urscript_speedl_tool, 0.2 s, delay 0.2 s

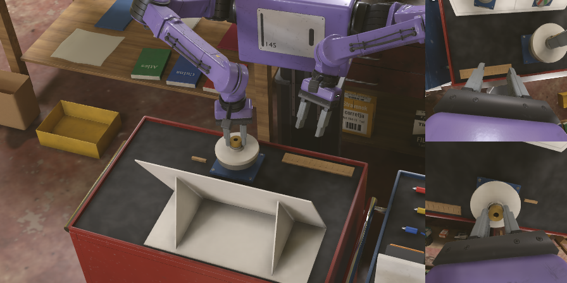R -43 1303 1383, 0 100 -1, -100 0 1, 31. L 154 1270 1376, -29 88 -37, -78 0 62, 50. Base. Camera 1403, -6 69 73, 100 8 0

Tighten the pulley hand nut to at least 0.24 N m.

speedl(in_tool([0.000, 0.000, 0.000, 0.00, 0.00, 2.11]), a=5) # right
rq_move(180) # right
speedl(in_tool([0.000, 0.000, 0.000, 0.00, 0.00, 0.00]), a=5) # left
rq_move(119) # left
set_base([0.000, 0.000, 0.00])
